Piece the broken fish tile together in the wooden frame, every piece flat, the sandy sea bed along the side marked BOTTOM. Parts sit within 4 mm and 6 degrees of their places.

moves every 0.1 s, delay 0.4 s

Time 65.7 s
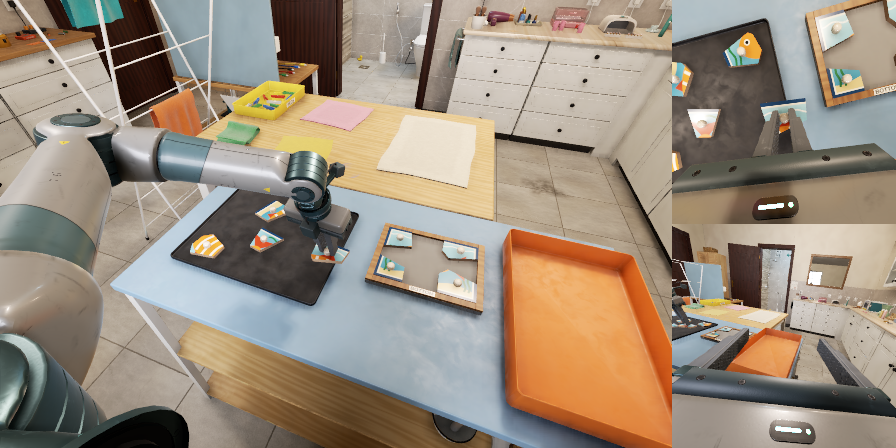C542 R631593248509507599600503491128e571626128 L500643382512596526590500457018e411564362 E526543

L575499520501497499500
L575500520501496499500
L573502519501496499500
L565508517
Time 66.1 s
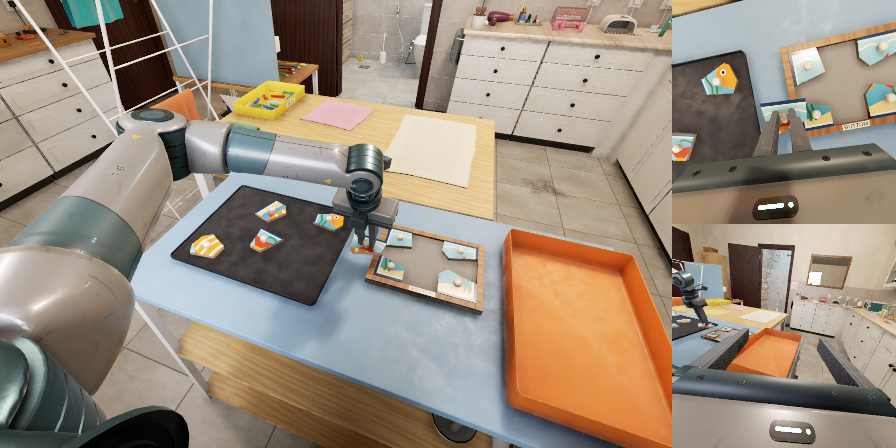C542 R631593248509507599600503491128e570626128 L524643389511596527592500461018e435565367 E526543

L554515514501497499500
L536521510
L520522506
L507517503
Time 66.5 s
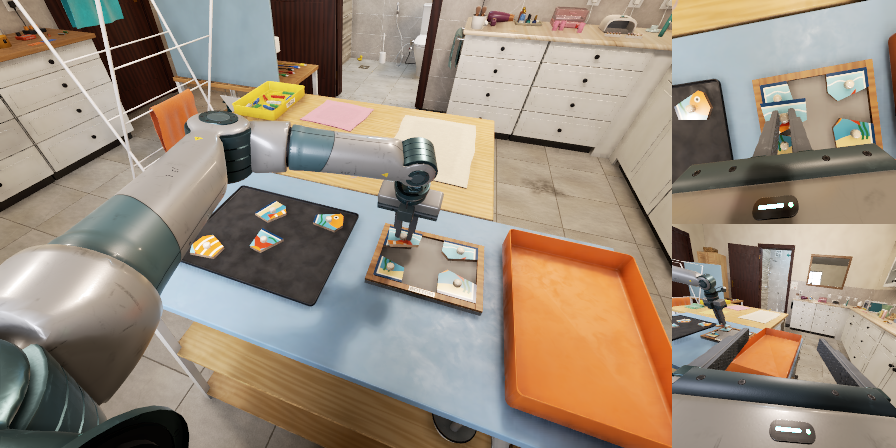C542 R630594248509507599600503491128e570627128 L547644395510596527594500465018e459567367 E526543

hold
hold
hold
hold
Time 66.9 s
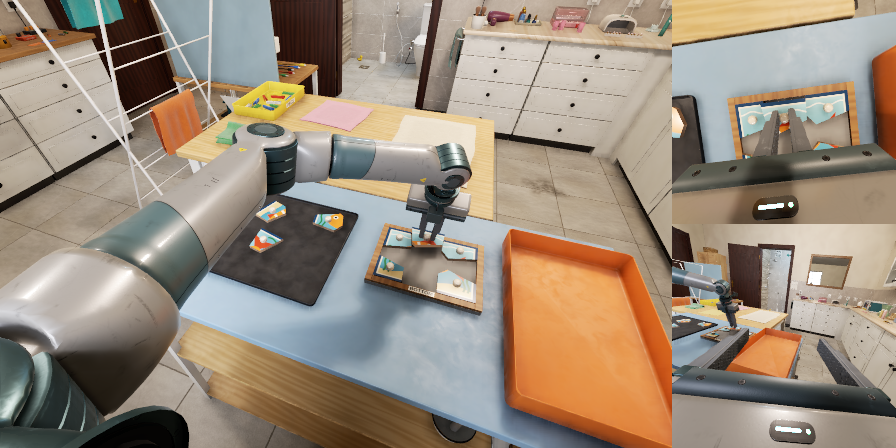C542 R630594248509507599600503491128e569627128 L559650398510596528594500467018e470572364 E526543

hold
hold
hold
L498499500
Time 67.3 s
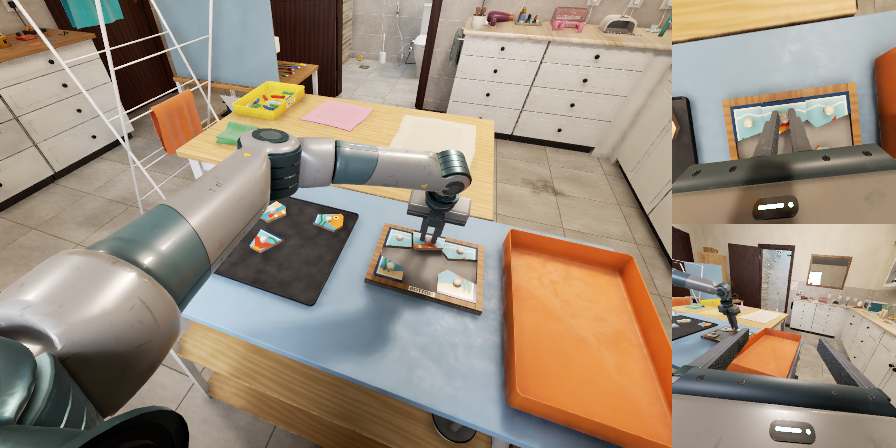C542 R630594248509507599600503491128e570627128 L560651398510595528594500467018e470572364 E526543

L497499500
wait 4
L499499500
L499500501500499500500
hold
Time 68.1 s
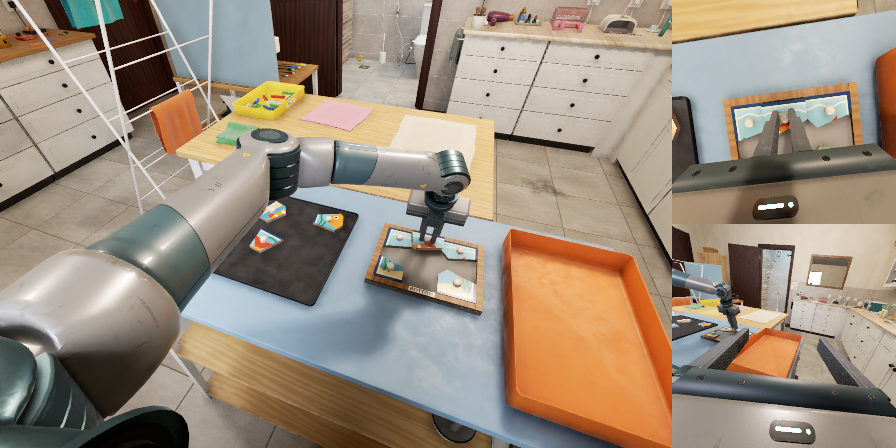C542 R630594248509507599600503491128e570627129 L559651398510595528594500467018e470572364 E526543

L499501501
L499502500
L499503500
L499505500
L499506501
L499506501
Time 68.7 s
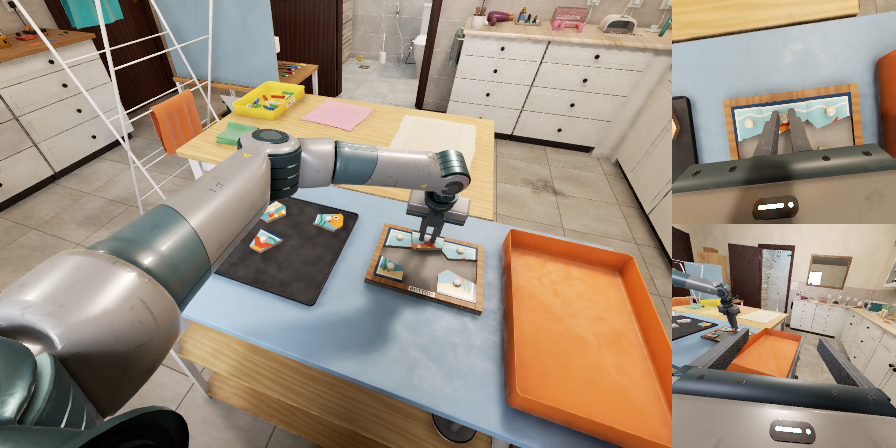C542 R630594248509507599600503491128e570627128 L559652399510595528595500467018e470573364 E526543

L499504501
L499502500
hold
hold
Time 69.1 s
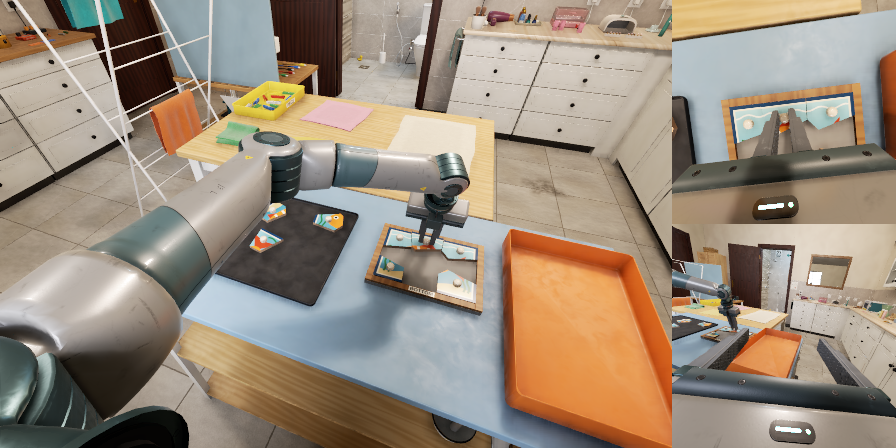C542 R630594248509507599600503491128e570627128 L559654399510595528595500467018e470574364 E526543

hold
L499500500500500500520
hold
hold
hold
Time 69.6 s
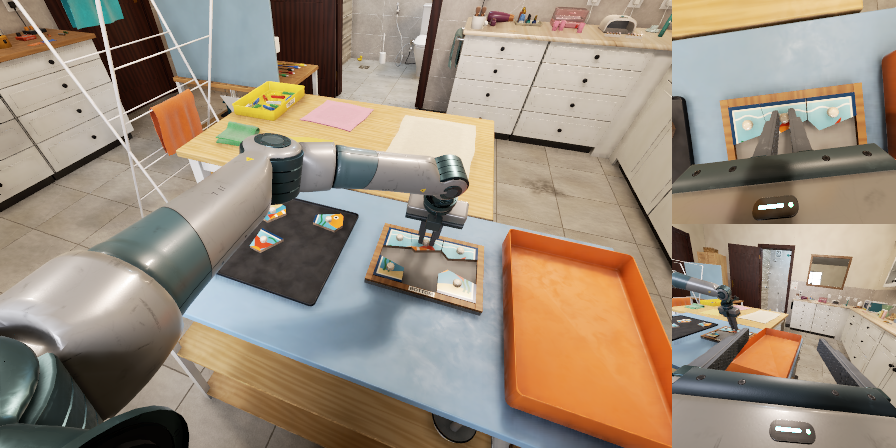C542 R630594248509507599600503491128e570627129 L559655399510595528595500467018e471574364 E526543

L499497499
L499490499
L497482501
L486473505
L472469510501501500500e471480508
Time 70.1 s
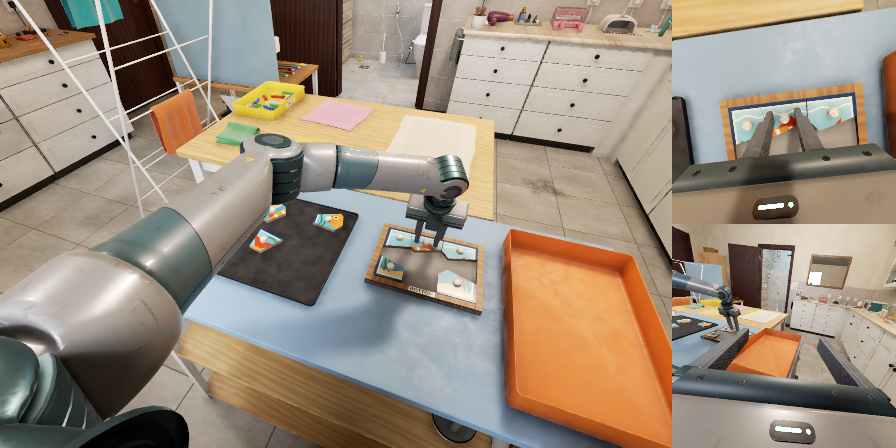C542 R630593248508507599600503491128e570627129 L559655399510595528595500467038e471574363 E526543

L452474518502501499500e452483510
L436483524e438487509
L425492528502501499500e429493506
L421497530e427495502
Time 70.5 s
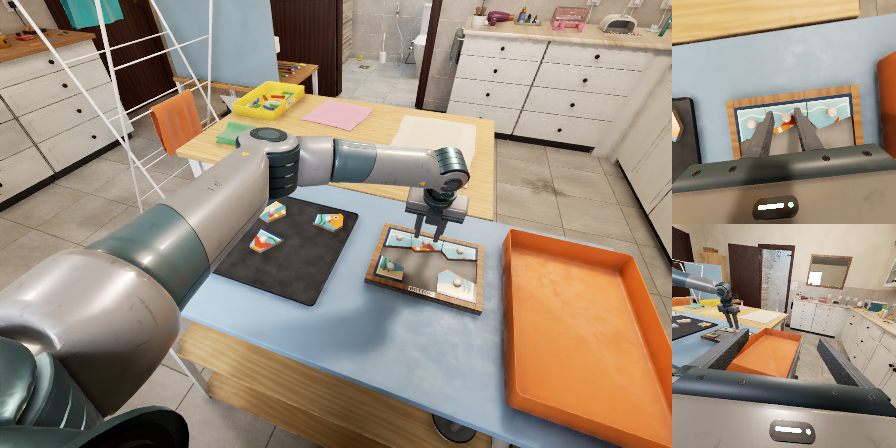C542 R630594248508507599600503491128e569627129 L556648401510595529594500467038e467571365 E526543

L420498530502501499500e429495499
L420499530502501499500
L420499530502501499500
L421500529502501499500
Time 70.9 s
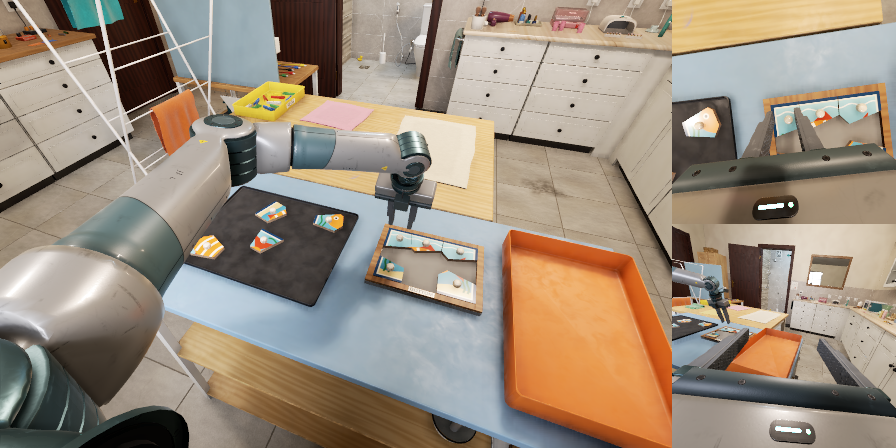C542 R630594248508507599600503491128e569627129 L535645409511595531594500466038e446567367 E526543

L427506527502501500500
L437512523502501500500
L455517516
L472519510501500500500
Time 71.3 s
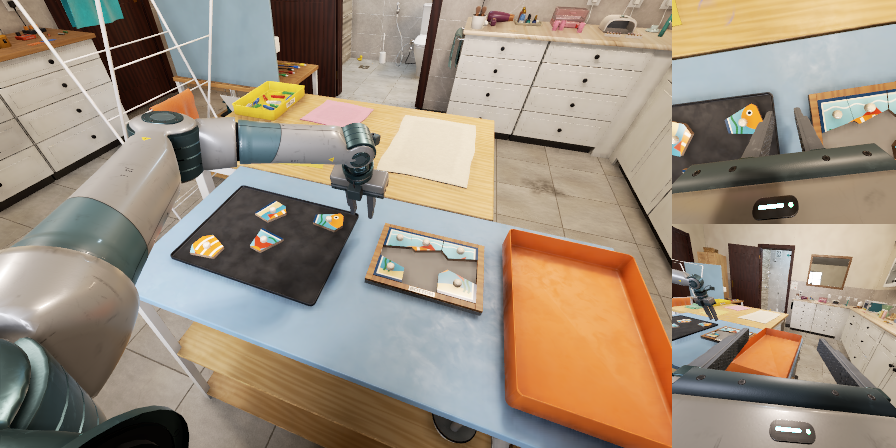C542 R631593248508507599600503491128e570627128 L511644419513594533594499465038e424566365 E526543

L487514504
hold
hold
hold
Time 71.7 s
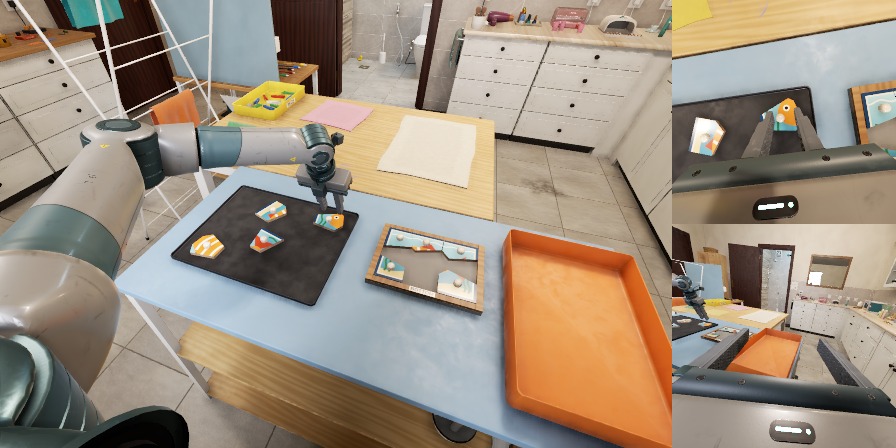C542 R631593248509507599600503491128e570627128 L494649425513593534593500464038e413568362 E526543

hold
hold
hold
L501499499
hold
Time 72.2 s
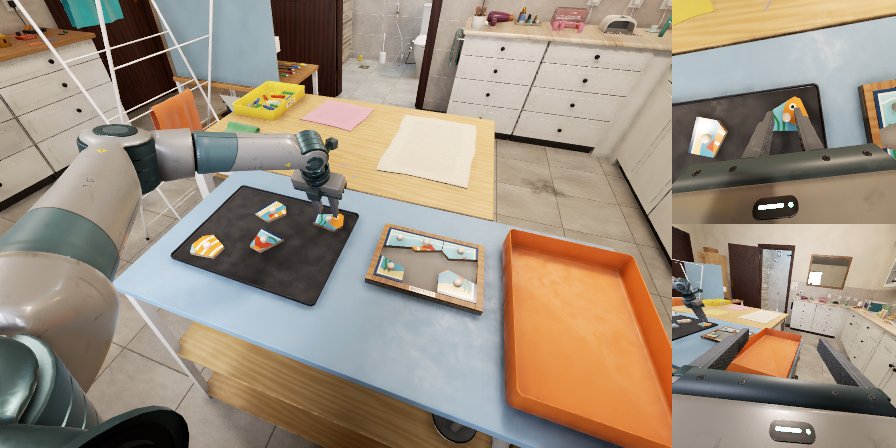C542 R631593248509507599600503491128e570627128 L493651425513593534593500464038e412569362 E526543

L501499499
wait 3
L501503499
L501507498
L501511498
L500511499
L499510499e504503501
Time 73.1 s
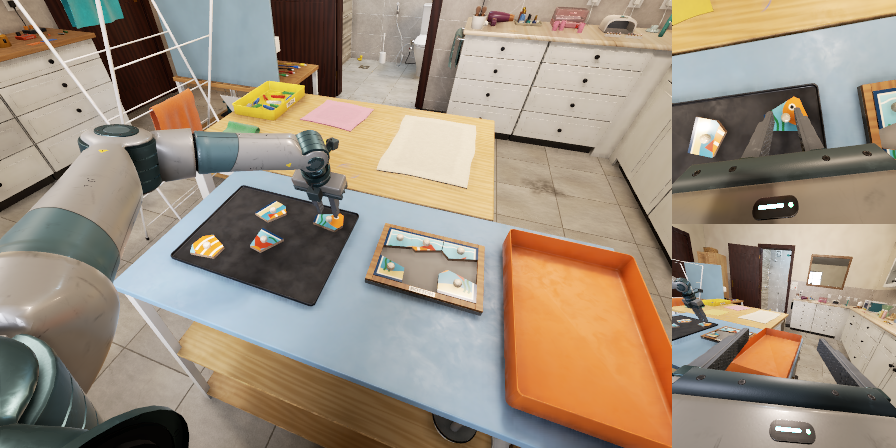C542 R631593248509507599600503491128e570627128 L493651425513593534593500464038e412569362 E526543

L499508499e503500501
Le503501501
L500502499
hold
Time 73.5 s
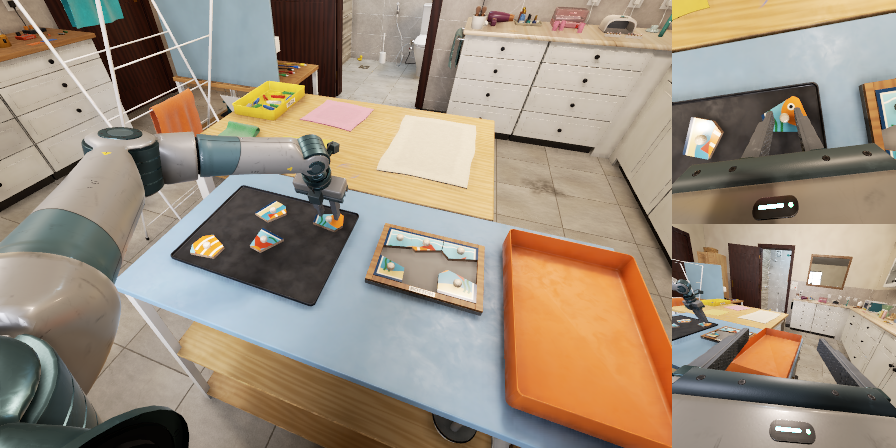C542 R631593248509507599600503491128e570626128 L494654425513593534593500464038e413571362 E526543

hold
hold
L499499500500500500462
hold
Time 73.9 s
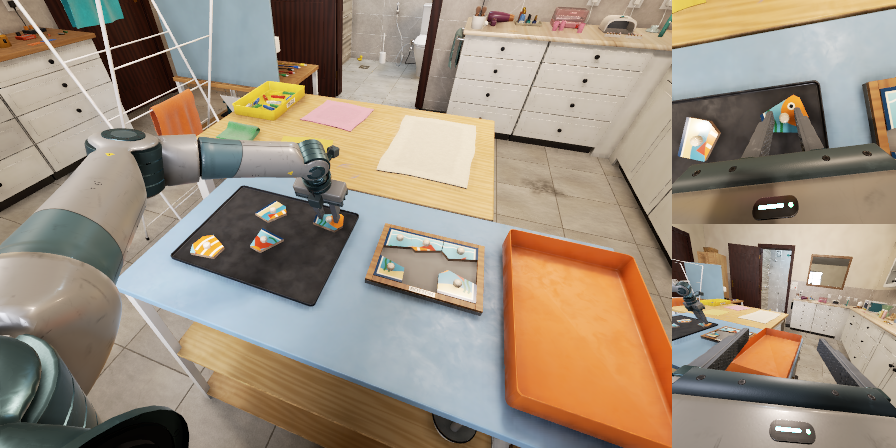C542 R631594248509507599600503491128e570627129 L494656425513593534593500464038e413571362 E526543

hold
L500499499
hold
hold
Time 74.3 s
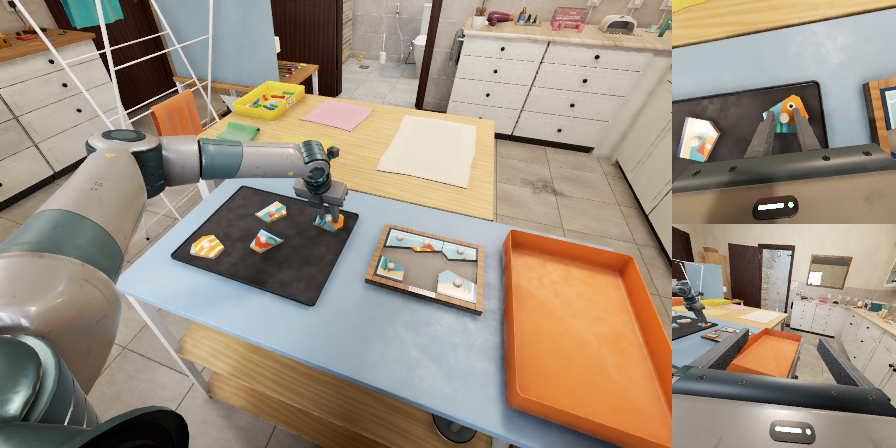C542 R631594248509507599600503491128e570627129 L494657425513593534593500464018e413571362 E526543

L500488498
L503476496500501500500
L513463489500502500500
L526459479500503500500
L542467466500505500500e520485508
L554480457500506500500e528491509
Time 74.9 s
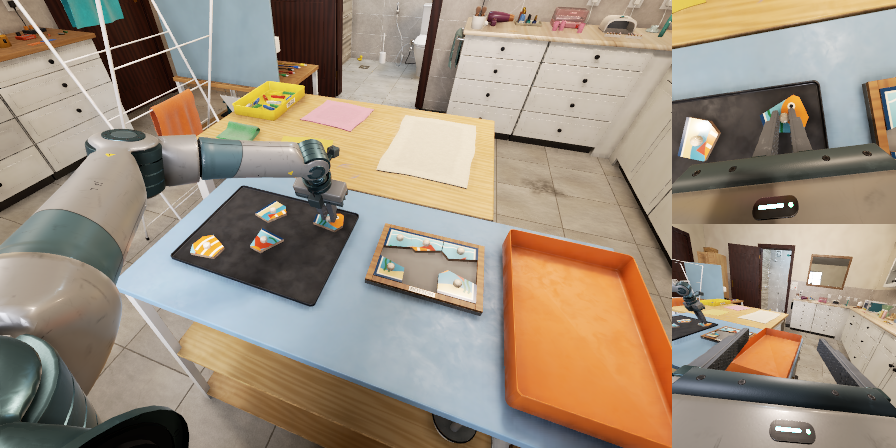C542 R631594248509507599600503491128e570627128 L494654425513593534593500464018e413570362 E526543

L562490451500506500500e537497510
L565496449500506500500e544501510
L566498448500506500500e548504509
L565501448500506500500e552504508
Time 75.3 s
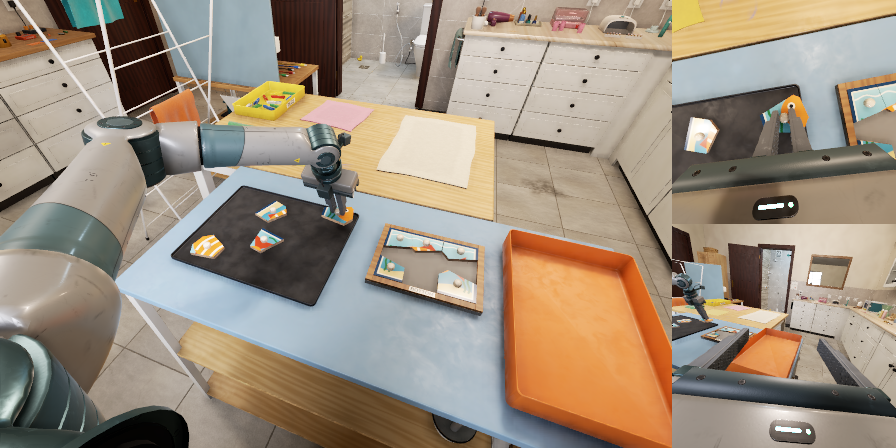C542 R631593248509507599600503491128e570627129 L505643417515593534592500460018e417566364 E526543

L560508452500505500500
L551515459500505499500
L536521471
L521523482500503499500
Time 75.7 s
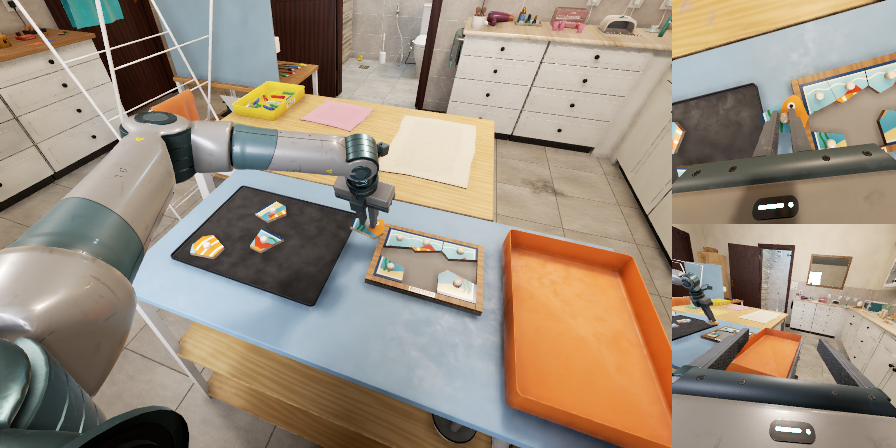C542 R631594248509507599600503491128e570627129 L525643401517593533589500454018e431566366 E526543

L509517492
L502509497
hold
L499501499
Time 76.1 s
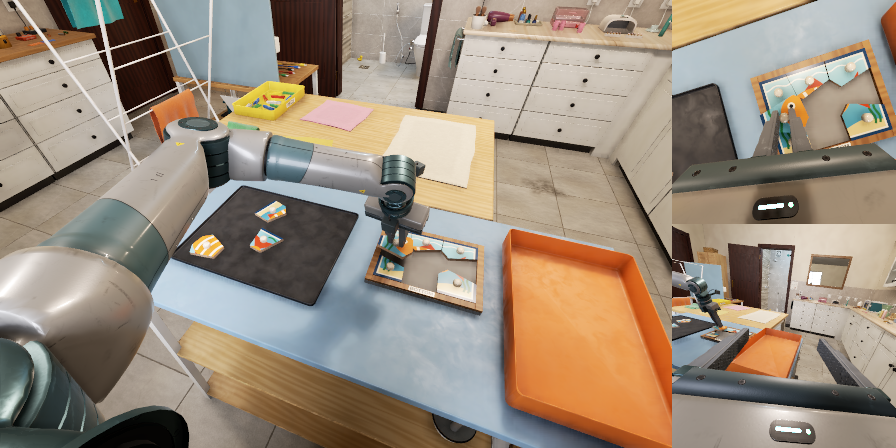C542 R630593248509507599600503491128e570626129 L539649390518593532587500450018e443570367 E526543

hold
hold
hold
hold
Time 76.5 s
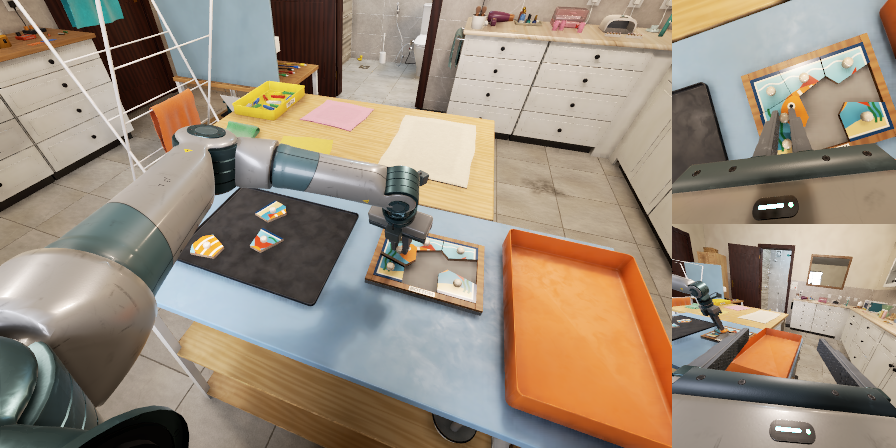C542 R631593248509507599600503491128e570626129 L540651389519593532586500449018e444572367 E526543

hold
hold
L498499500
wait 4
L499499500500499500500
hold
L500500500
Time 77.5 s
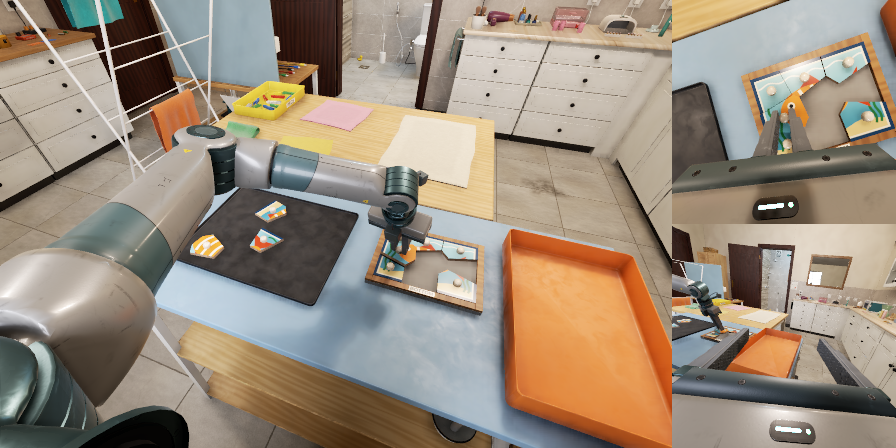C542 R631593248509507599600503491128e570626128 L540651389519593532586500450018e443572367 E526543

hold
L499502499
L499504499
L498505500
L498506501
L498505501
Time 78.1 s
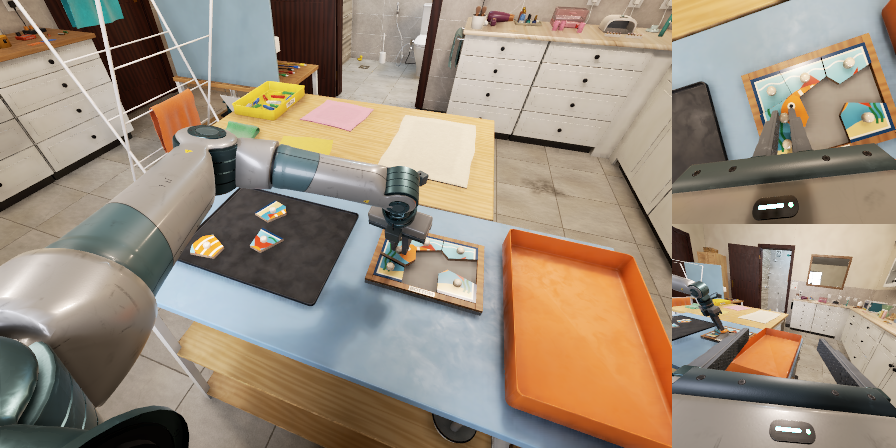C542 R631593248509507599600503491128e570626128 L540652390518593532587500450018e444572367 E526543

L498505500
hold
hold
hold
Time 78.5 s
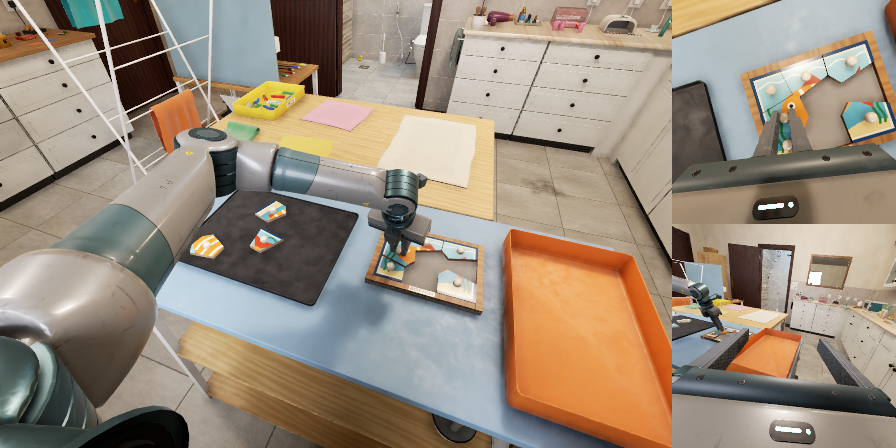C542 R631593248509507599600503491128e570626128 L539654390518593532587500450018e444574367 E526543

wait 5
L499500499500500500520
hold
hold
hold
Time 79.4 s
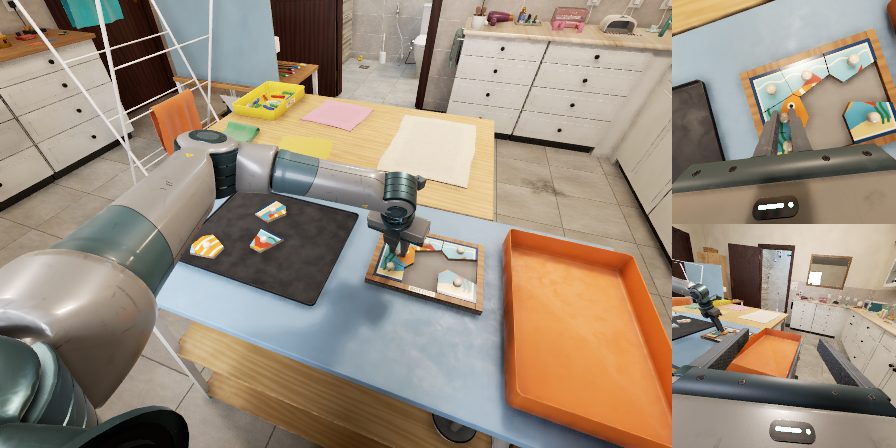C542 R631593248509507599600503491128e570627129 L539654390519593532587500450018e444574367 E526543

L499495500
L499488500
L493479501500498500500
L482471502500495500500e486481502
L465471505500492500500
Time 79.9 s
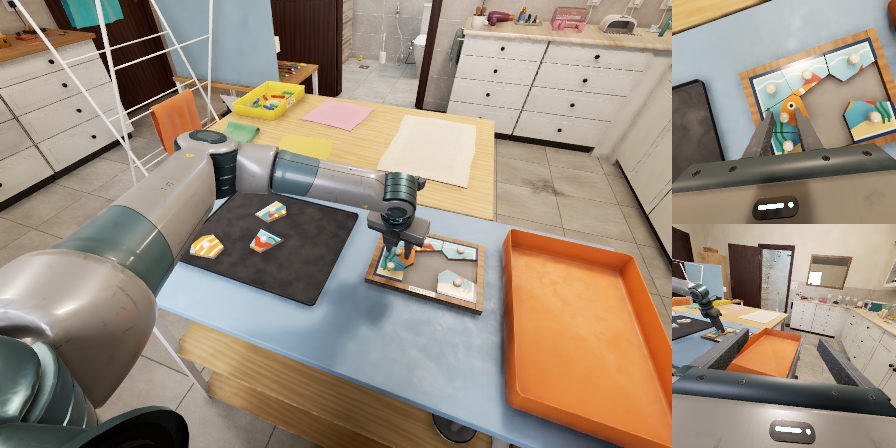C542 R631593248509507599600503491128e570626129 L539655390518593532587500450038e444574367 E526543

L446478508499488500500
L431487511499486500500
L422494512499484501500
L419497513499483501500e437495487
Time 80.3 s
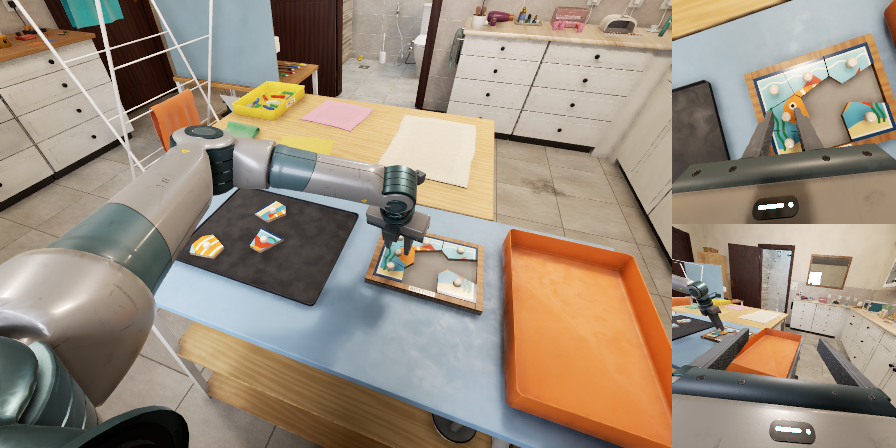C542 R630594248508507599600503491128e570626129 L536649390518593533588500453038e440570367 E526543

L418499512499483501500e438494484
L418499512499483501500e438494481
L419499512499483500500e442494479
L419499512499483500500e442493476
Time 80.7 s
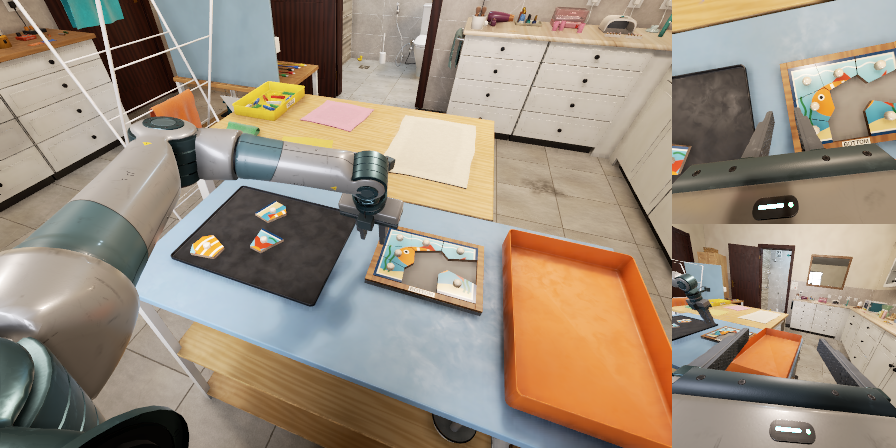C542 R631594248508507599600503491128e570627129 L516645394512593534594500466038e422568365 E526543

L419499513499483500500
L419499512499484501500
L419500512499484501500
L424504511499484501500
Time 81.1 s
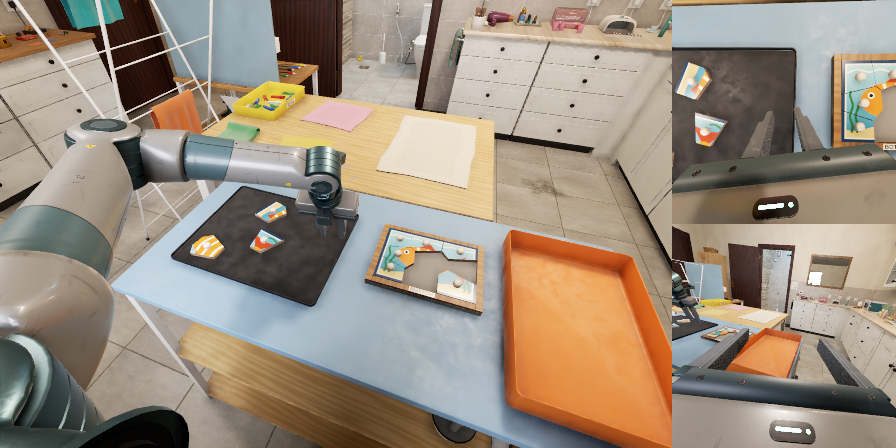C542 R631594248508507599600503491128e570627129 L490645398506594535599500484038e402566358 E526543

L432509510499485500500
L448515507499488500500
L466519504
L483516502500496501500e495502496
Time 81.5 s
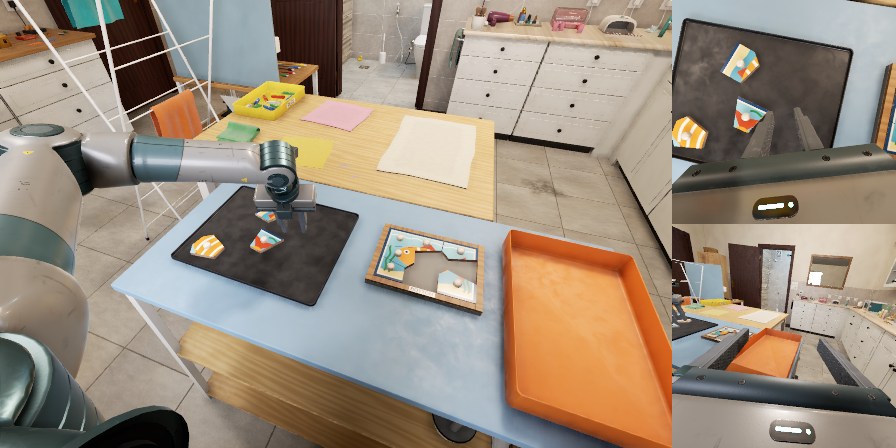C542 R631594248508507599600503491128e570627129 L465645402500594534600500502038e386565349 E526543

L493511500
L498504500
hold
hold
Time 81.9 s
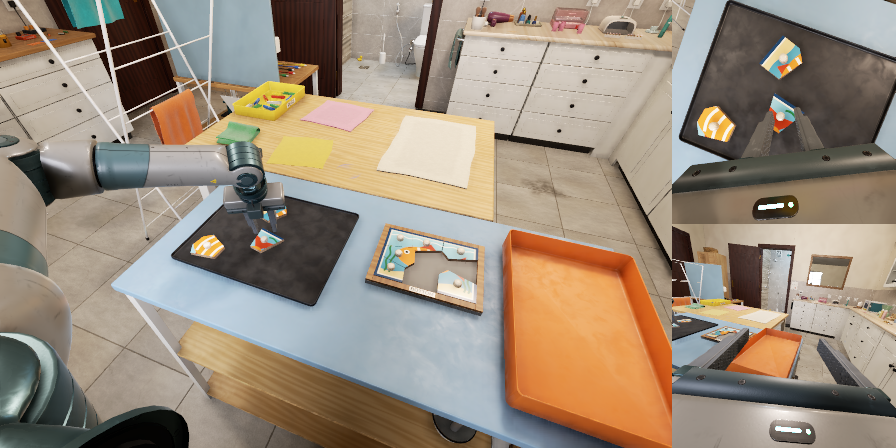C542 R631594248509507599600503491128e571627129 L449649405496594533599499514038e380566344 E526543

hold
hold
L501499499
L501498499
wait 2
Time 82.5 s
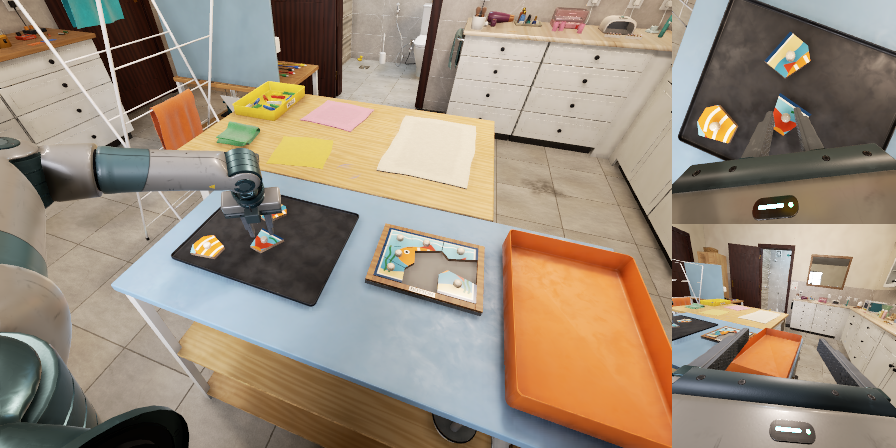C542 R631594248509507599600503491128e570627129 L448652405494594533599500516038e380566344 E526543

hold
L501503498
L501507498
L501511498
L500512499
L500510499
L500507499
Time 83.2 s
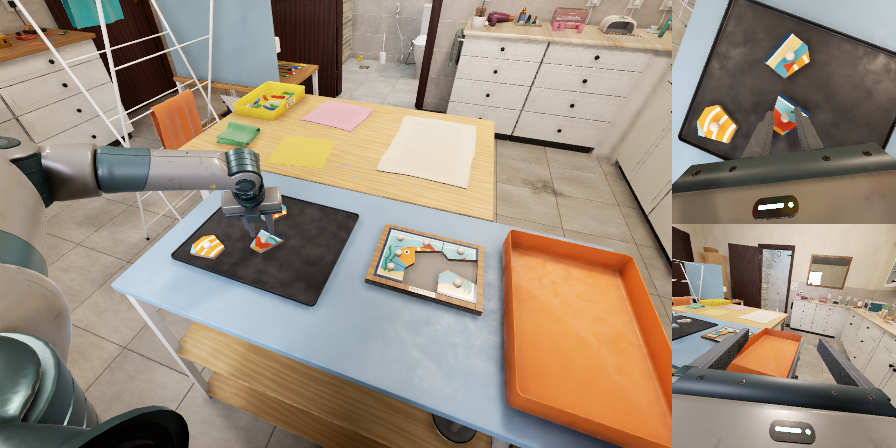C542 R631594248509507599600503491128e570627129 L449652405495594533599500516038e380566345 E526543

L500504499
L500502499
hold
L499500499
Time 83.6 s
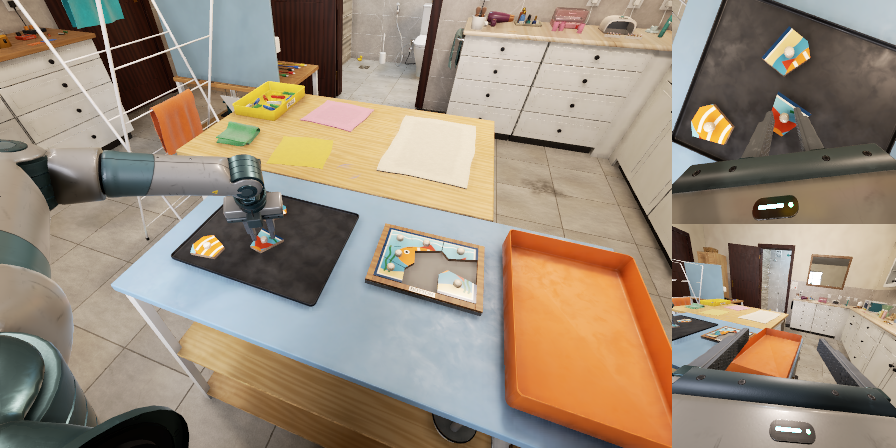C542 R631594248509507599600503491128e570627129 L449656405494594533599500516038e381567345 E526543

L499499499500500499462
hold
L500499499
hold
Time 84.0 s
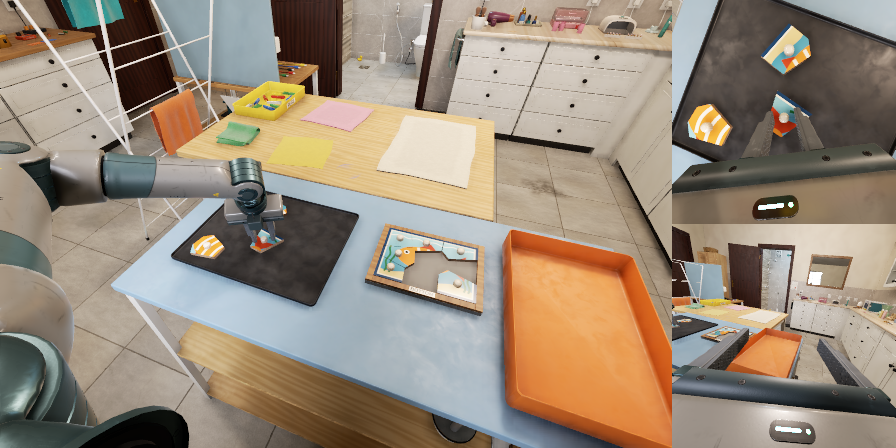C542 R631594248509507599600503491128e570627129 L449657405494594533599500516038e381568345 E526543

hold
hold
L500489499500501500500
L503477498500503500500
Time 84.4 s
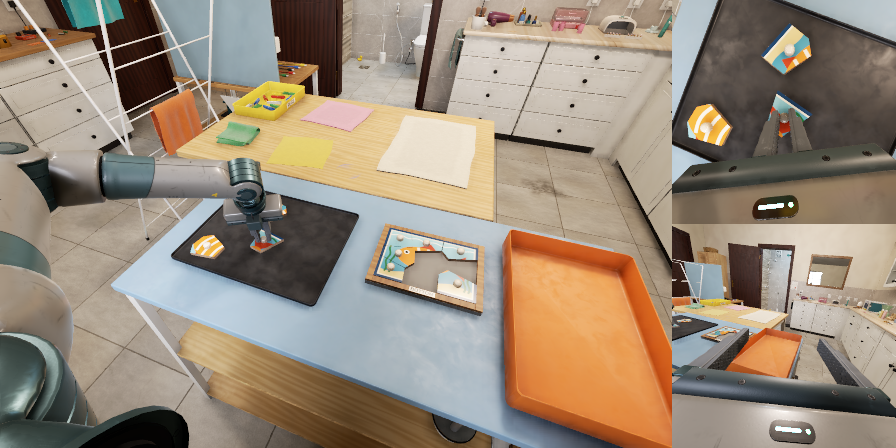C542 R631594248509507599600503491128e570627129 L449657405495594533599500516018e380568345 E526543

L514465496500507500500
L530460493500512500500e507487507
L549467490500517501500e521489517
L565478486500520501500e530493523
L574489484500522500500
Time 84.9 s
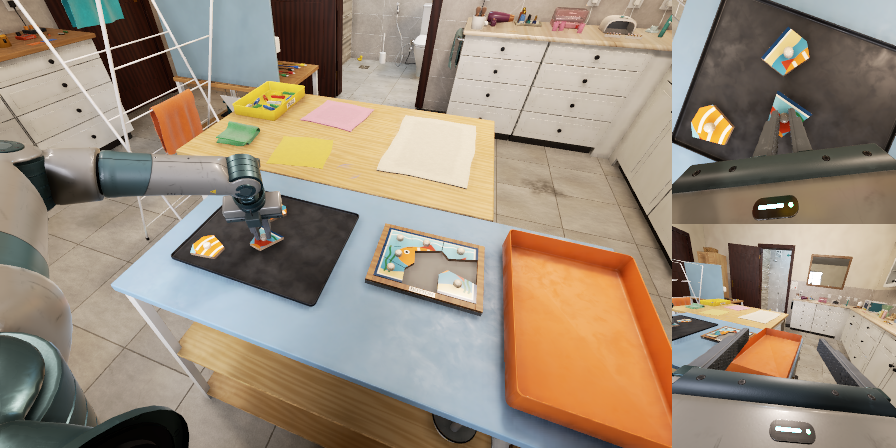C542 R631594248509507599600503491128e570627129 L450652404496594533599499513018e380566344 E526543

L579495483500523500500
L580498482500523499500
L580498482500522499500e551503526
L580499482500522499500e555501525
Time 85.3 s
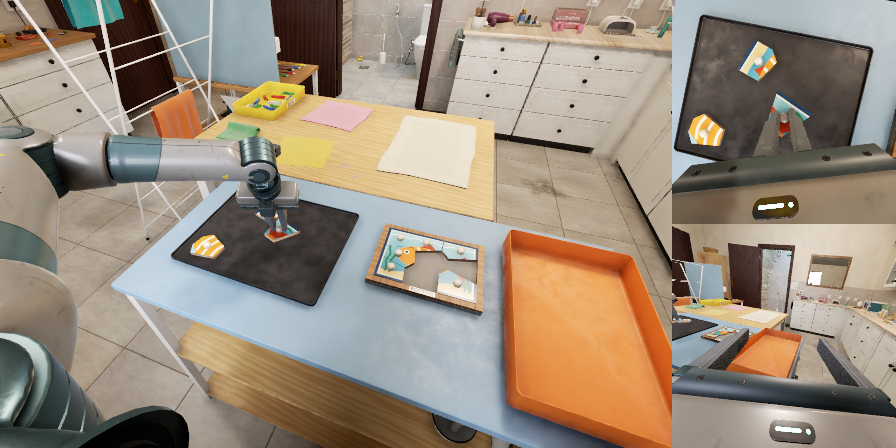C542 R631593249509507599600503491128e571627129 L467643401502594533600500493018e388563351 E526543

L580499482500522499500
L580499483500523500500
L580498483501523500500
L580498483501523499500
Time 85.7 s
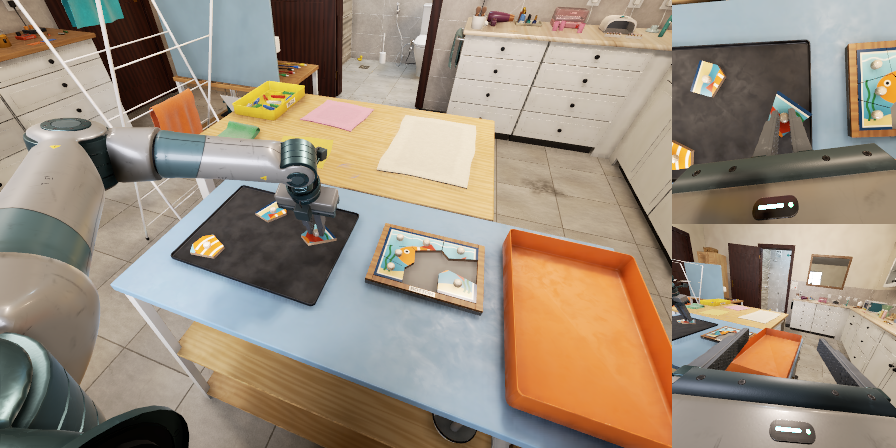C542 R631593248509507599600503491128e570627129 L493643396510594531595500469018e404565359 E526543

L580499482500522499500e562503512
L579499482500522499500e563502509
L579499482500522499500e567499507
L579499482500522499500e565503503
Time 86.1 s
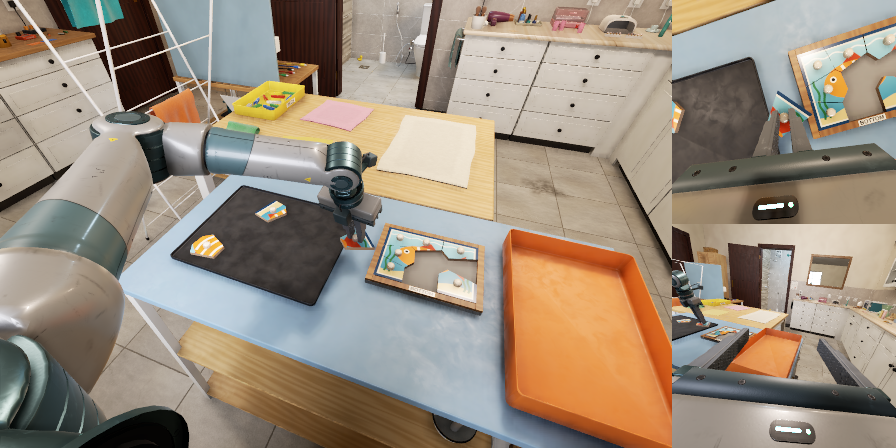C542 R631593248509507599600503491128e570626128 L518643390517594528584501446018e423566365 E526543

L579499483500522499500e567502500
L579498483500522499500
L577501483501522499500
L569507485501521499500
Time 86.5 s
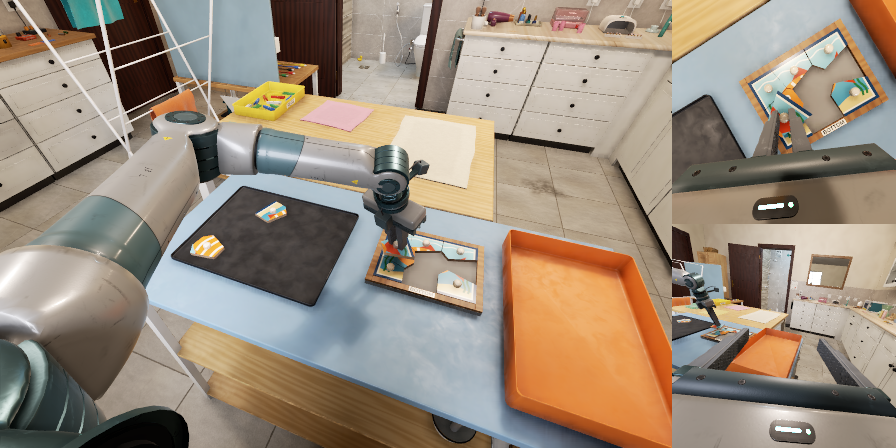C542 R631593248509507599600503491128e570627128 L543643385524595523569500428018e443566368 E526543

L558515487501518499500
L539521491500513499500
L522522494500508499500
L509517498
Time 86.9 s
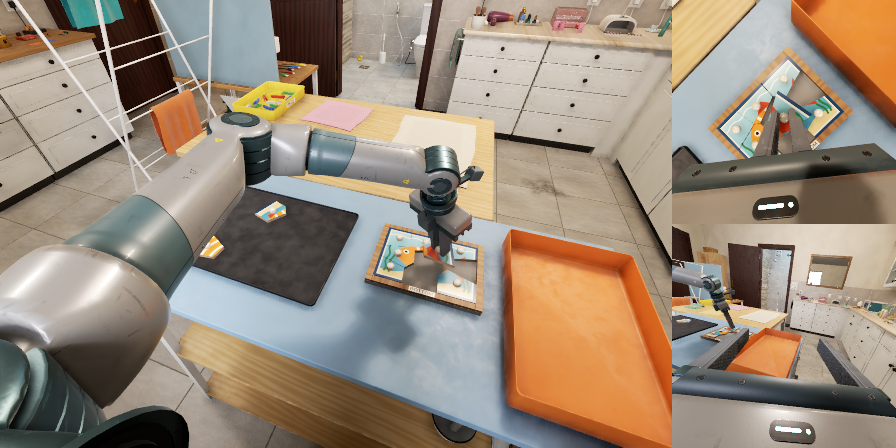C542 R630594248509507599600503491128e570627129 L567644380528594516550500413018e464567366 E526543

hold
hold
hold
hold
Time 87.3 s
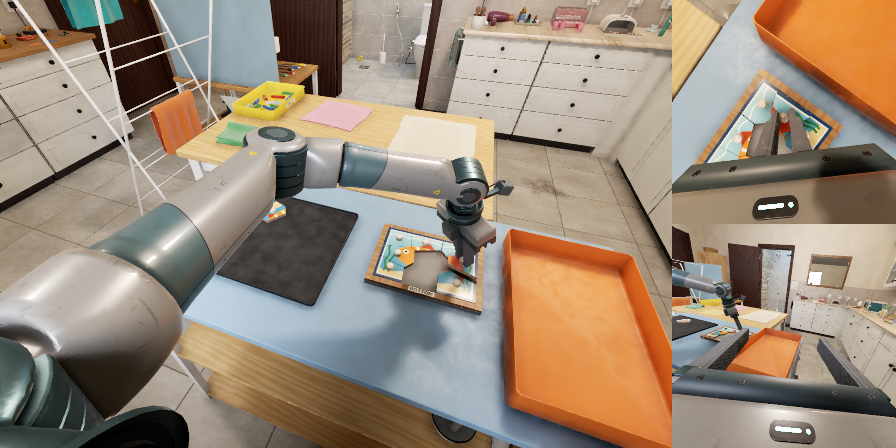C542 R630594248509507599600503491128e569627128 L578650378531594513539500408018e473572363 E526543

hold
hold
L498499499
L497499499
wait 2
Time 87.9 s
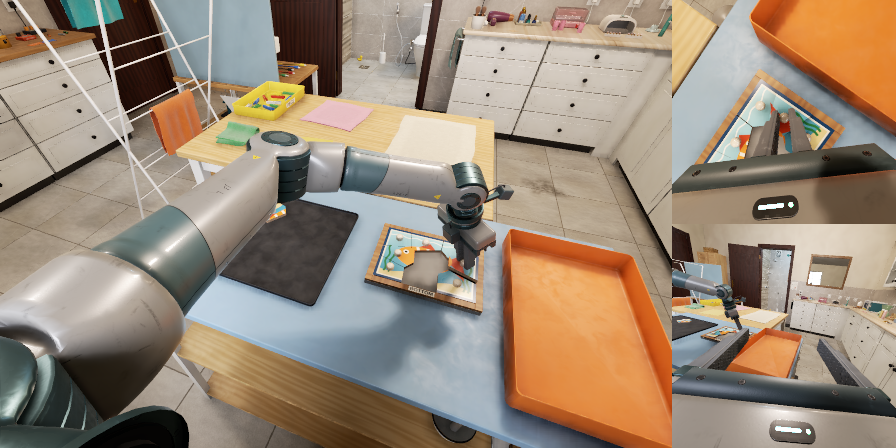C542 R630594248509507599600503491128e570627129 L578651378531594513539500408018e474573363 E526543

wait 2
L499499500500501500500
L500499500
L500500500
hold
L499502500
